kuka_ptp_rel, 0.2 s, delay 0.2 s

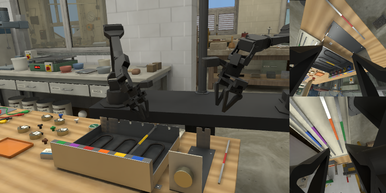R joints 30 3 131 47 33 -87, 329 -219 871, 9 52 -85, -98 19 0, 34. L joints 37 32 59 13 71 -39, 488 92 990, 11 -35 -93, 96 28 1, 66. Camera 1230 69 1239, -91 -29 -28, -29 96 -5

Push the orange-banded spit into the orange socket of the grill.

R: PTP_REL {A1 0.77, A2 1.64, A3 -0.79, A4 1.17, A5 -0.89, A6 -0.65}
R: GRIP(33.9)
